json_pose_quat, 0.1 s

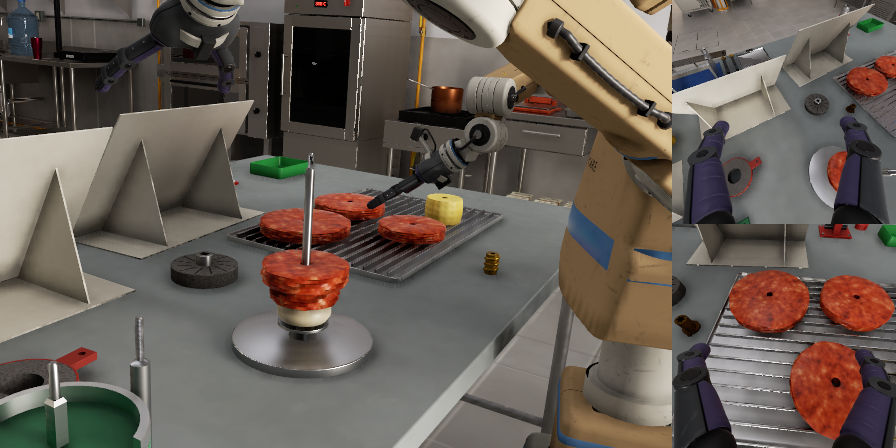R 454 -357 951, 76 -12 -63, -17 -99 -1, 126, tips 0 -90 136, 0 89 137. L 600 227 1198, 62 -49 -61, -62 -78 0, 126, tips 0 75 146, 0 -74 147. Base. Camera 159 936 1267, 29 -92 -27, -95 -31 6
{"right": {"position": [0.454, -0.357, 0.951], "rotation": [0.031, 0.900, -0.079, 0.427], "gripper": 0.126, "thumb": [0.000, -0.090, 0.136], "index": [0.000, 0.089, 0.137]}, "left": {"position": [0.600, 0.227, 1.198], "rotation": [0.145, 0.846, -0.297, 0.419], "gripper": 0.126, "thumb": [0.000, 0.075, 0.146], "index": [0.000, -0.074, 0.147]}, "base": [0.000, 0.000, 0.000]}

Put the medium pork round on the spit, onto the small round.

{"right": {"position": [0.435, -0.405, 0.941], "rotation": [0.071, 0.893, -0.146, 0.419], "thumb": [0.000, -0.090, 0.137], "index": [0.000, 0.089, 0.138]}}
